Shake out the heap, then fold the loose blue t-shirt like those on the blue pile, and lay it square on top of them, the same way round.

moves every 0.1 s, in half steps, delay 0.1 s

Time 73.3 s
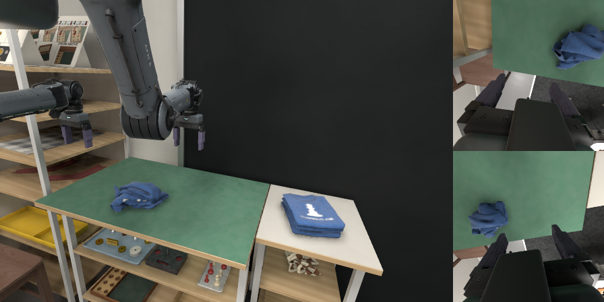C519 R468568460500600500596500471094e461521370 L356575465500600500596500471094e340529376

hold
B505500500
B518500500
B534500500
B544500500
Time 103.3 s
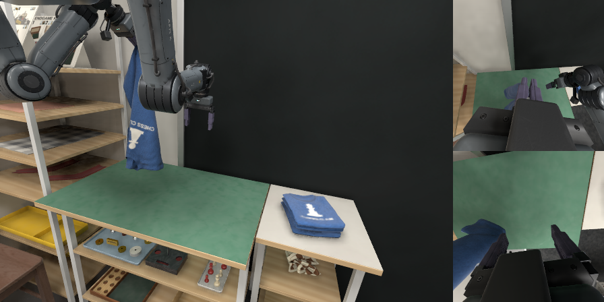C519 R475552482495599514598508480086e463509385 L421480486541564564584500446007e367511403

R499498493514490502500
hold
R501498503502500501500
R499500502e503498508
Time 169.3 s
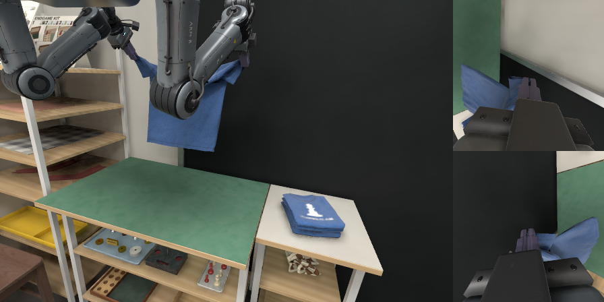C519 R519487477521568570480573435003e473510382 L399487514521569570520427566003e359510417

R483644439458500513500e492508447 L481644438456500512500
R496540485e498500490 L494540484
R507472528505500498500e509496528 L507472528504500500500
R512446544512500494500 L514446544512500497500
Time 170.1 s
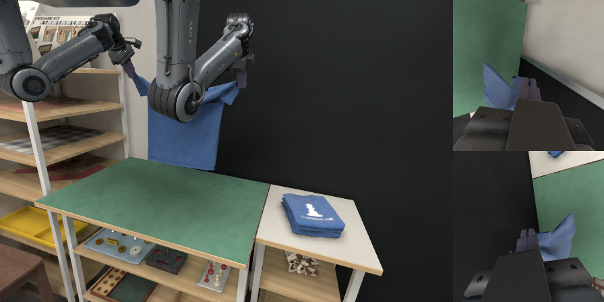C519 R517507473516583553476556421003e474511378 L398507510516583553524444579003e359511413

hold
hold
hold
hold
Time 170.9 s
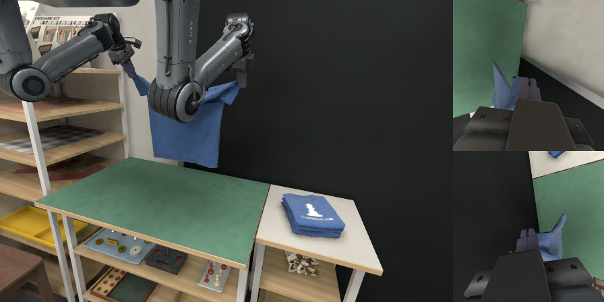C519 R517507473516583553476556421003e474511378 L398507510516583554524444579003e359511413

hold
hold
hold
hold
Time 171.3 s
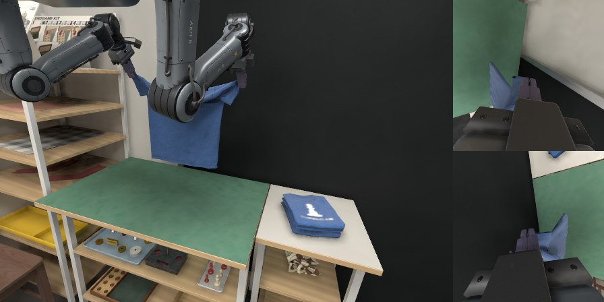C519 R517507473516583553476556421003e474511378 L398507510516583554524444579003e359511413

hold
hold
hold
hold
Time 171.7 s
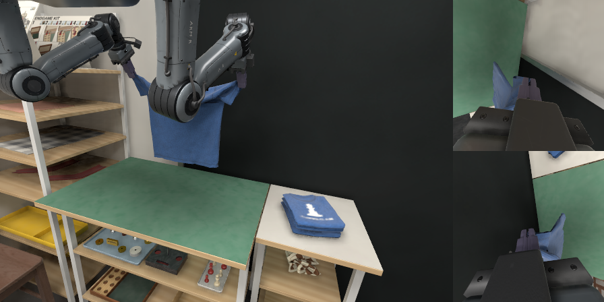C519 R517507473516583553476556421003e474511378 L398507510516583554524444579003e359511413

hold
hold
hold
hold
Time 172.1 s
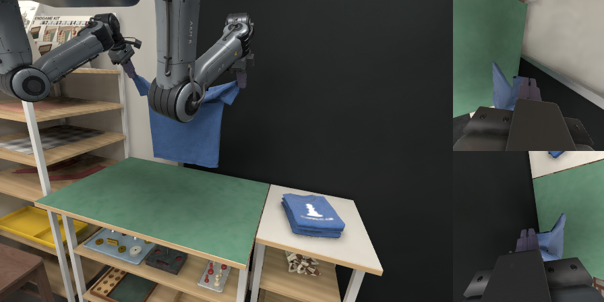C519 R517507473516583553476556421003e474511378 L398507510516583554524444579003e359511413

hold
hold
hold
hold
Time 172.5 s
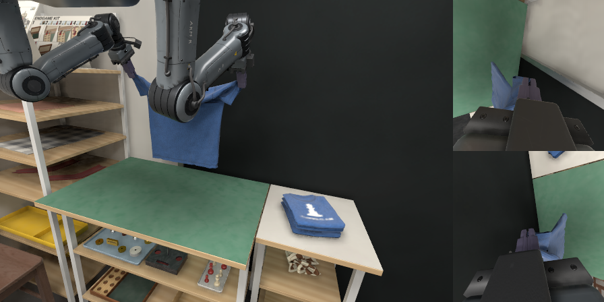C519 R517507473516583553476556421003e474511378 L398507510516583554524444579003e359511413

hold
hold
hold
hold
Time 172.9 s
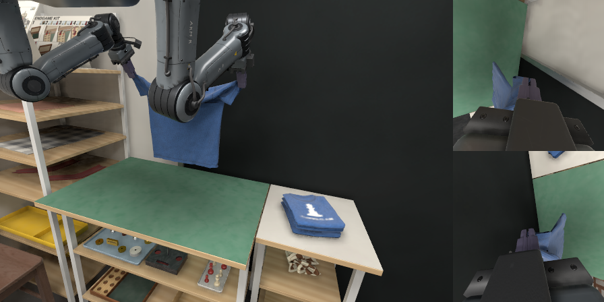C519 R517507473516583553476556421003e474511378 L398507510516583554524444579003e359511413

hold
hold
R506500516503500499500 L504500515
R510498534 L510500534
R518496551503500499500 L518498551503500499500
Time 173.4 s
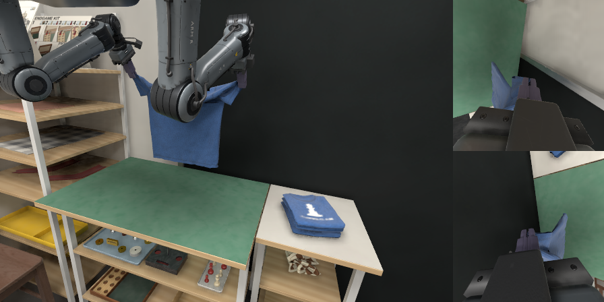C519 R518507476517582554476557421003e475511378 L399507512516583553524444579003e360511414

R520498561505500498500 L517498561505500498500
R522500566505500498500 L520500565505500498500
R522498566505500498500 L520500565505500498500
R522496566507500499500 L519498567507500499500
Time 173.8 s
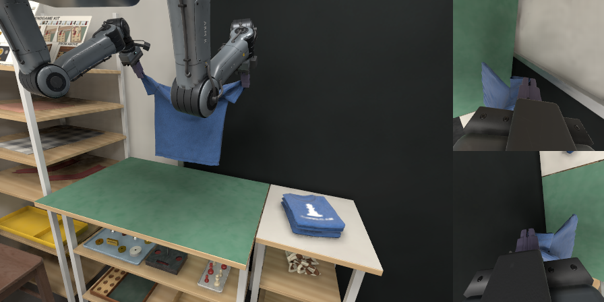C519 R523507489518581556477559423003e484509386 L403507526517581556524441577003e368509422

R520498565507500499500 L519498567507500499500
R520498565505500498500 L519500567505500498500
R522498566505500498500 L520498565505500498500
R522498566505500498500 L520498565505500498500
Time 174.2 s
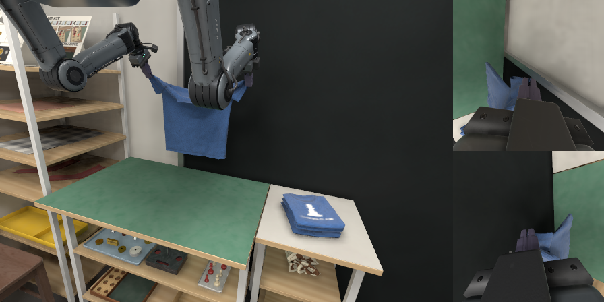C519 R527506504518578560477563425003e493506394 L407507541519579559523438575003e376505430

R522498566505502498500 L519500567505498498500
R522498566507500499500e538472536 L519500567505498498500
R521498563507500499500e532472535 L519498562507500499500
R516498550e521476530 L514498549
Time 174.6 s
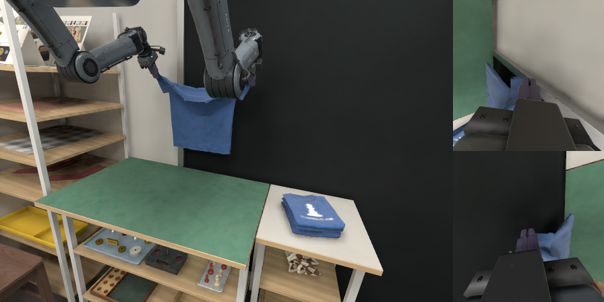C519 R532506519520575563478566428003e501500403 L412507556519576562522435573003e383500439

R509500533503500499500 L509498533503500499500
R504500515 L503500517e500494509
R503500504
R500500500
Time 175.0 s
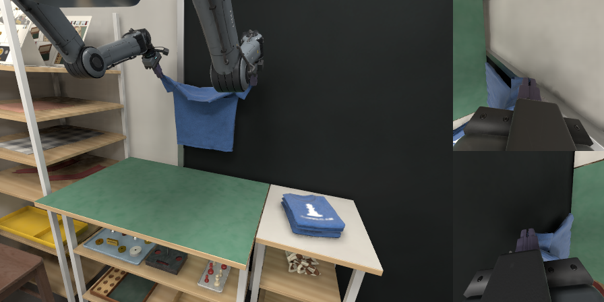C519 R534506525520574564478567429003e505496407 L414506562520575563522434572003e386496444

hold
hold
R500504500 L500504500
R500516500e498516499 L500516500e499516497
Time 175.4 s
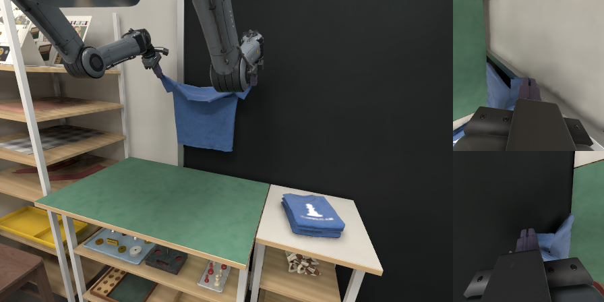C519 R534506525520574564478567429003e505496407 L414506562520575563522434572003e385496444

R500532500e498534499 L500532500e499534497
R498546499e501544498 L498546499e499544497
R500552500e502544496 L500550500e500546496
R500548500e502542496 L500546500e502544496
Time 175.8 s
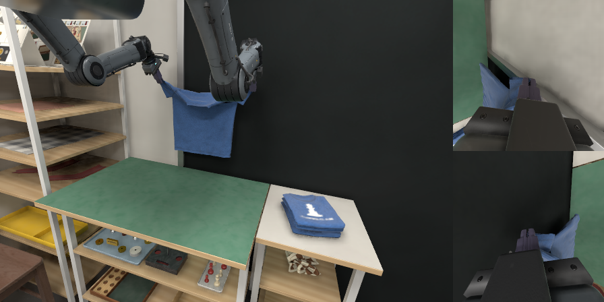C519 R534514525520574564478567429003e504502407 L413515562520575563522434572003e385502444

R500542500e501542498 L500542500e502542496
R500538500e500542500 L500540500e501542498
R500538500e500542500 L500538500e498542499
R500530500e499540502 L500530500e498540504
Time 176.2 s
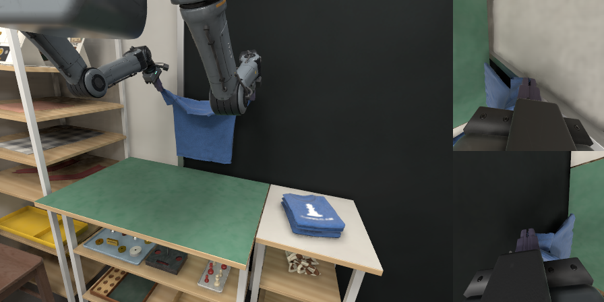C519 R534524525520574564478567429003e505512407 L413525562520575563522434572003e386512444

R500516500e498526504 L499514502e498526504
hold
hold
R502500501 L500502500
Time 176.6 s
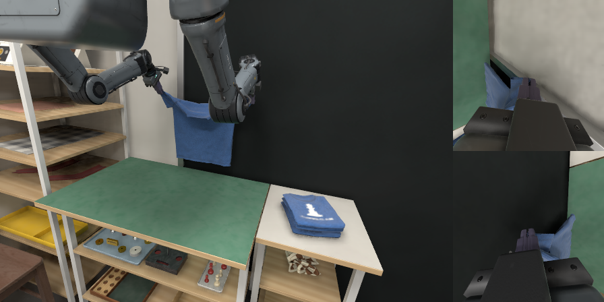C519 R534527525520574564478567429003e504517407 L413527562520575563522434571003e385517444

hold
hold
R500500500
hold
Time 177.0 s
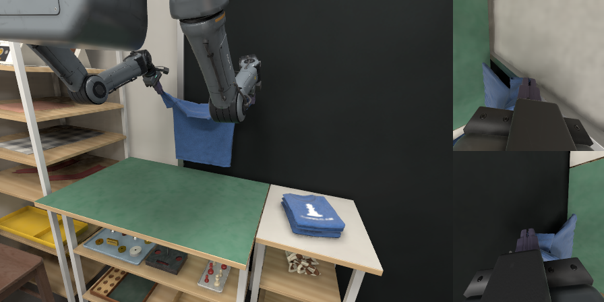C519 R534527525520574564478567429003e504517407 L413528562520575563522434572003e385517444

hold
R495510487 L496510485
R491524469497500501500 L492522470497500501500
R486538451493500501500 L487536454495500502500
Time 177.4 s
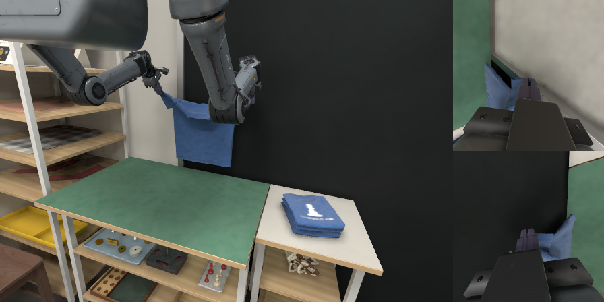C519 R533529523520575564478567429003e504518406 L413529560520575563522434572003e385518443

R483542447492500503500 L483542447494500504500
R482546445492500503500 L481548442492500503500
R481550442492500503500 L483548443493500501500
R485550444493500501500 L484548446495500502500
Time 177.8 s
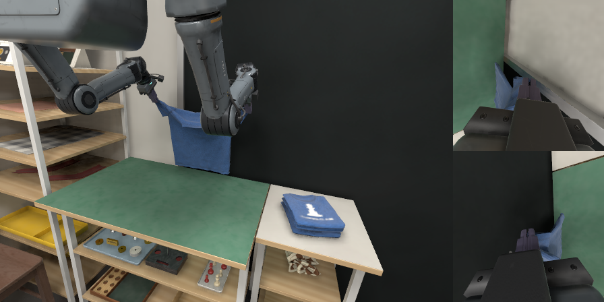C519 R530538511518578559477562425003e500524397 L409539548518579559523438575003e382524434

R485550448495500502500 L483552447495500502500
R485552448495500502500 L483552447495500502500
R483554447495500502500 L485552448493500501500
R483554447493500501500e496514447 L485554448492500503500
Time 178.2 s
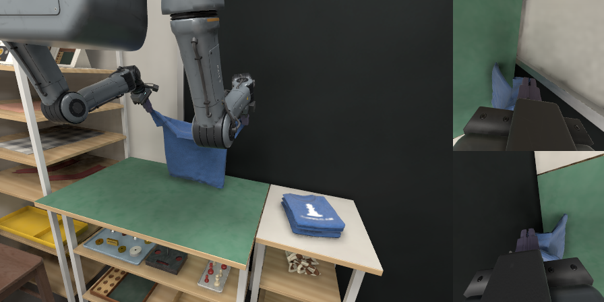C519 R526550499517581556476558422003e497529386 L405550536517581556524442578003e379529422

R485554448493500501500e498510448 L485554448494500504500
R485554448495500502500e494510448 L483554447495500502500
R483554447494500504500e493508450 L483554447495500502500
R485554448e496506447 L484554450495498502500
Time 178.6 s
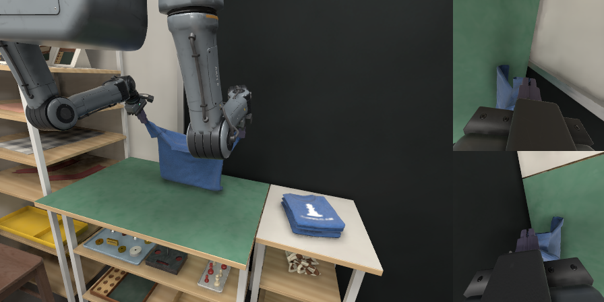C519 R522562487516584552475554420003e495532374 L402562524516584552525446580003e378532410

R486554451497500501500 L486554451
R484554450497500501500 L485554448497500501500
R485554448496500500500 L485554448497500501500e498500448
R484554450 L483554452496500500500e497498452
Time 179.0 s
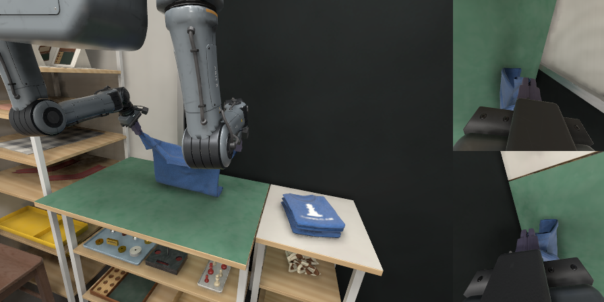C519 R519574476515586549475552418003e495533361 L399574513515585550525448582003e377533398

R486554451497500501500 L483556452e500496453
R486554451496500503500 L484554450497500501500e502496454
R484554450496500503500 L485554448496500503500e487496458
R484554450497500501500 L486554451e472498462
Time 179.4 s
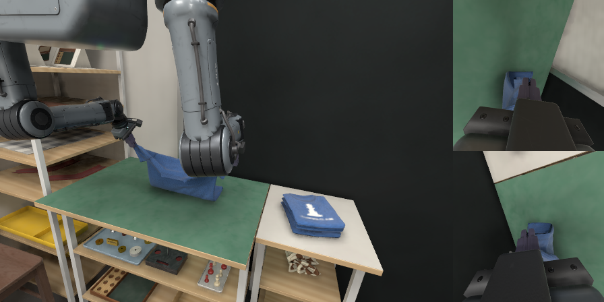C519 R515587465514587547474549417003e495532351 L395587502515587547525450583003e377532387

R484554450496500500500 L484554450497500501500e479496465
R485556448 L485554448496500500500e492494465
R487554449497500501500 L486554451496500500500e495492469
R486554451496500503500 L484556450496500500500
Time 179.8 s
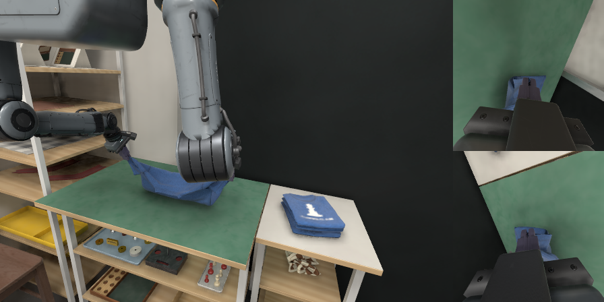C519 R512599453514588545474547416003e496530342 L392599490514588545526453584003e373531379

R483554452495500502500 L484554450496500500500
R484554450 L486554451496500503500
R485554448496500500500 L484556450496500503500
R485554448495500502500e499494479 L484554450496500500500
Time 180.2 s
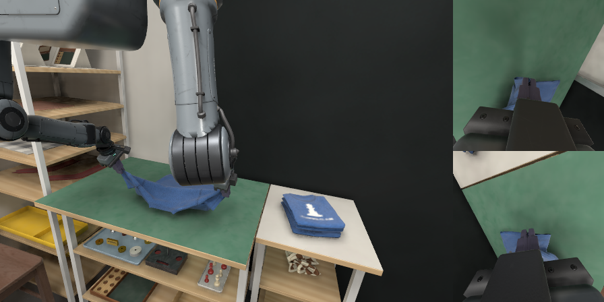C519 R509611442513589543474545414003e494529335 L388611479513590543527456586003e372529373

R484554450e500494482 L484554450496500500500
R486554451496500500500 L487554449495500502500
R484554450495500502500 L483554447495500502500
R484556450492500503500 L482554449492500503500
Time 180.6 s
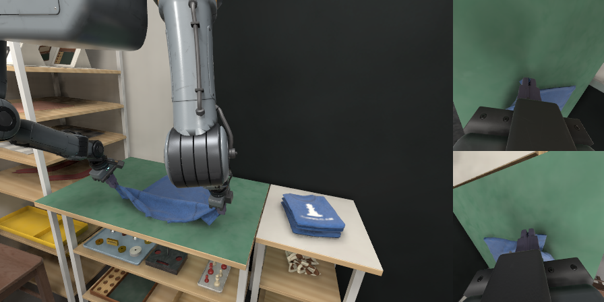C519 R505623431512591540473541413003e493527332 L385624468512591539527459587003e371528369

R484554450489500504500 L485554453489500504500
R489542464492500503500 L489542464492500503500
R492528474495500502500 L492528474495500502500
R495514487 L496514485
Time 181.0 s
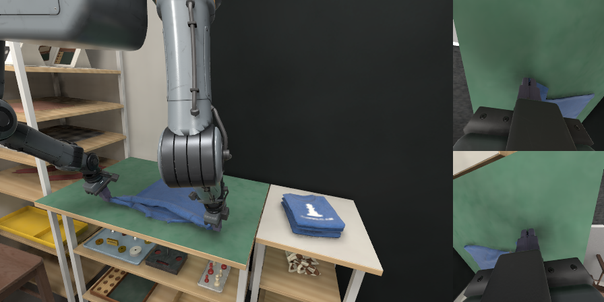C519 R502634421510593534473536411003e491527331 L382634459510593534528464589003e370528368

R500504496497500501500
hold
hold
R500500500500500500523 L500500500500500500523
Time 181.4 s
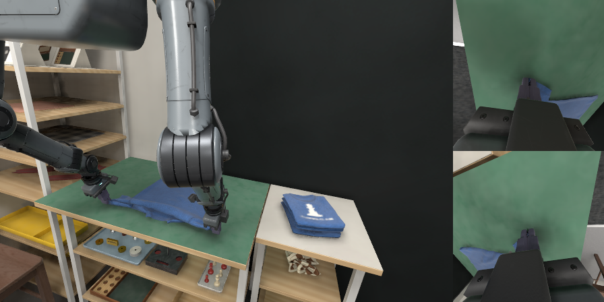C519 R502635420510594533472534410003e491528331 L381635457510594533528465590003e369528368

hold
hold
hold
hold
hold
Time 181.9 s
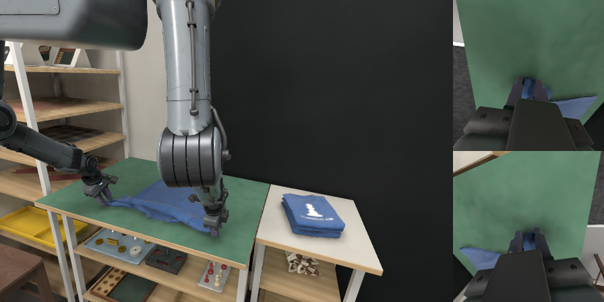C519 R502635420510594533472534410026e491528331 L381635457510594533528465590026e369528368

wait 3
R500478491500500500504e508492479 L495478493498500499505
R500454482500500500505e510482460 L487456485497500501500
R500446473499496497500 L486446478499504502500
R498444477499492497508 L489442481498510504509e481480460
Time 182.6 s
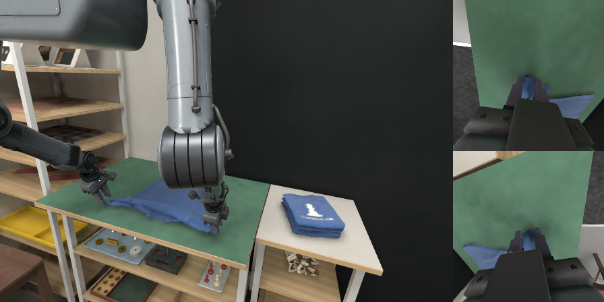C519 R502630418510594533472534410026e492526327 L380630456510594533528466590026e369527364

R495450487495482496500 L495450487499518506500e473486469
R493460492495472493504 L500460491500526509503
R491466496495468491500 L503466493500532509500
R489470495495470491504 L506470492502532510504
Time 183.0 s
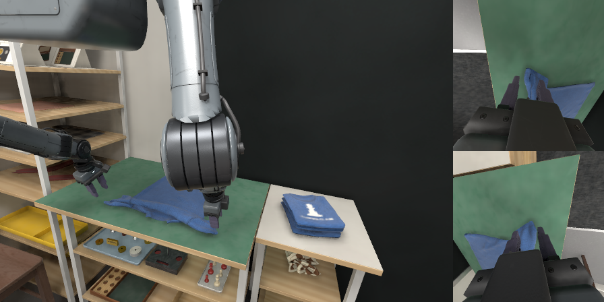C519 R501619415509594532486533407038e496521319 L379619452510595531541468585038e364523357

R489472499495470491500 L509472491502530510500
R489474499495468491503 L511474492500530509504
R486476502495468491500 L512476493499532511500
R484480501493470492504e534492507 L512478493499532511503
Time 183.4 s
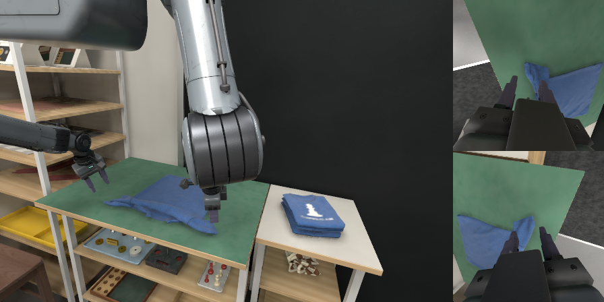C519 R498612414508595531512530405045e503518318 L381612451510595529563471572046e356521355

R484480501493470492500 L512480493500532509500
R484480501495468491504 L515482492500530509504
R482484500495468491500 L515484492500530509500
R483484503495470491503 L515484492500532509503
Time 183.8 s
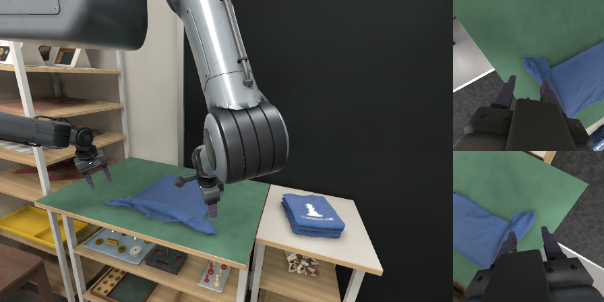C519 R495608414508596528536524410053e510516319 L384608449509596527581477555053e348521356

R484486506495470493500 L516484494502532510500
R483486503493470492504 L516486494502530510504
R483486503495470491500 L516488494499530511500
R485488504495468491504 L515488496499532511505
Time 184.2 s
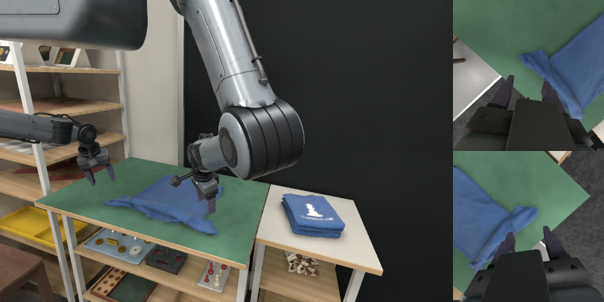C519 R491604415508596526558517420060e515516322 L387604447508596526593483533060e339520360

R487488505495468493500 L515488496500532509500
R484488506496470494505 L513488495501530507504
R483488503496470494500 L516488494501530507500
R484488506496468494505e519500520 L516488494501532507505
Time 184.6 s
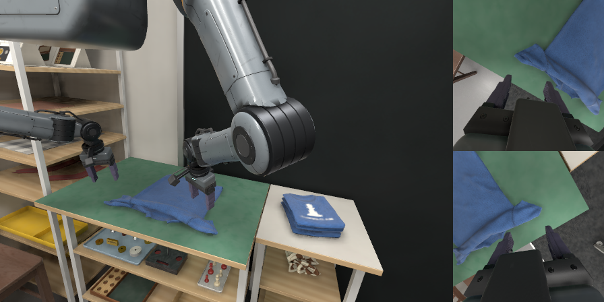C519 R487602416508597525576510436069e520516326 L390602446507597524599490510069e332521366

R484488506495468493500e518502522 L515488496499532506500
R484490506495468493504 L516488494499532506504
R485490504496468494500 L516490494501532507500
R483490503496468494505 L516492494500532509505
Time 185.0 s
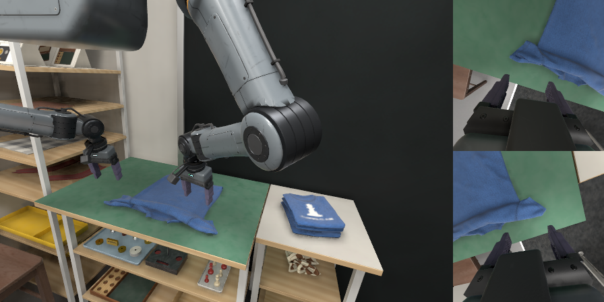C519 R484599417507597523590504457078e524516331 L394599445508597522599496485078e327521372

R482492505496470494500 L518492495500532509500
R481492507496470494504 L518490495501530507504
R481492507496468494500 L517492493499530506500
R480494504495468493505 L519494493499532506505
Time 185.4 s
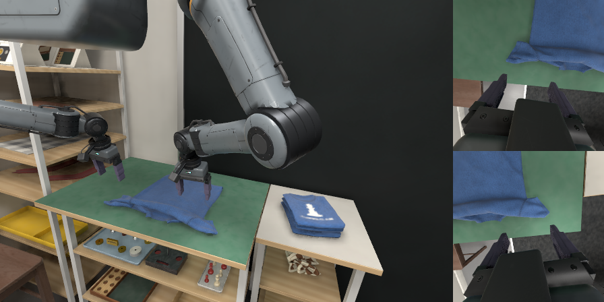C519 R480597418507597522598498480087e526517335 L398597444507597521592502461087e323521381

R482494505495468493500 L521494492501532507500
R481496507496470494500 L518494495501530507500
R485498504498476495500 L513498495499524506500
R490498502497484496500 L511500496498516504500
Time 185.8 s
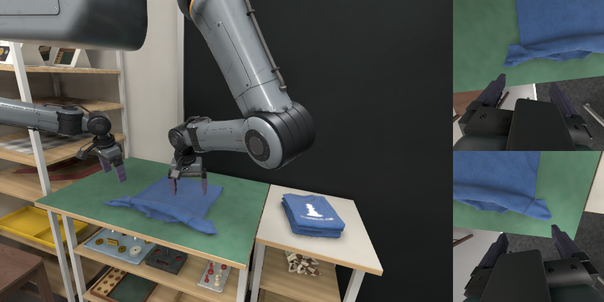C519 R476596419507598520600492505092e525519339 L402596442506598520580507440092e322522388

R496500500498492499500 L505500498499508502500
L501500498500502500500
hold
L500500500
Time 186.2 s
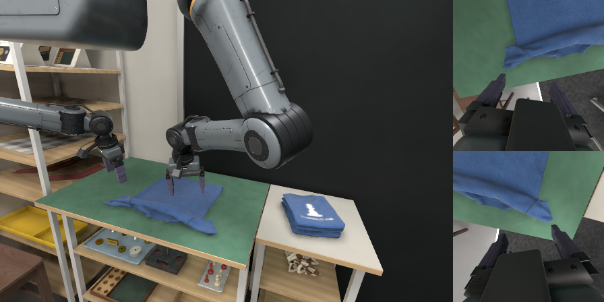C519 R474595419506598520599491513092e525519341 L403596442506598519574509434092e322522389

R499502502500502500494 L501502503500500500494
R490514506497506501500 L508516502497494501500
R480532515494510504479 L518532504493488501479
R470548521491516505500 L527546509491484500500
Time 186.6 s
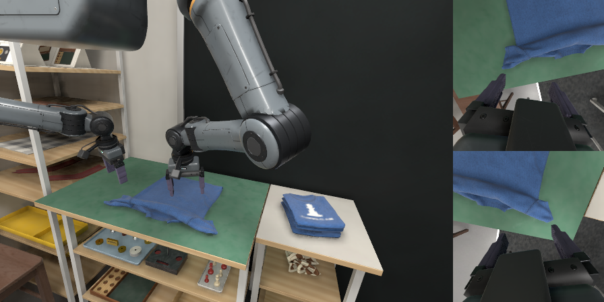C519 R474597420506598519599491511092e523520341 L404597442505598518576508435090e324523389

R461558526488522506476 L532558511488480501482
R457562530488522506500 L532562511488478503500
R458562528488522506485 L535562510488478501485
R458562527488522507500 L535562510488478501500
